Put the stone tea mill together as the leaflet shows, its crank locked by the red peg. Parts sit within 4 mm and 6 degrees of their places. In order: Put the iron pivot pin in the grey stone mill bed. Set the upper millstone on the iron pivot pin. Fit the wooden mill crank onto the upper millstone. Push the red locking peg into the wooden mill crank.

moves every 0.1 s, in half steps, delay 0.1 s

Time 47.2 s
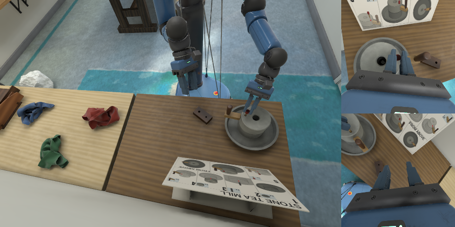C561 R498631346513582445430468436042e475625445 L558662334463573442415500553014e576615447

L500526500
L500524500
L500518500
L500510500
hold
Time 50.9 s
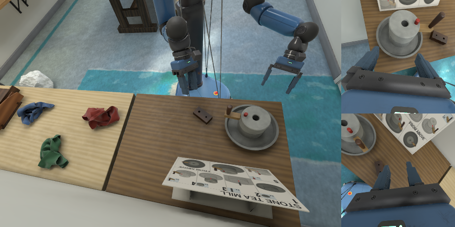C561 R498631346513582445430468436042e475625445 L591658359463573442415500553094e583622467

done
